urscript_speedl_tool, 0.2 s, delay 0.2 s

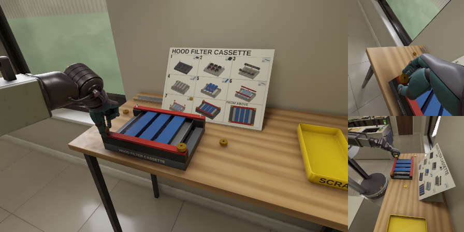R -251 341 526, 0 100 -1, -15 1 99, 33, tips 16 24 122, 24 72 123, 6 72 123, -8 29 71, -18 31 64. Base. Camera 425, -3 50 86, 100 6 0

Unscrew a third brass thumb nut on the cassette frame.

speedl(in_tool([0.006, -0.002, -0.002, -0.01, -0.02, 1.98]), a=5)
rq_move(163)
set_thumb([0.000, 0.000, 0.000])
set_index([0.000, 0.000, 0.000])
set_middle([0.000, 0.000, 0.000])
set_ring([0.000, 0.001, 0.005])
set_little([0.000, 0.003, 0.014])
set_base([0.000, 0.000, 0.00])
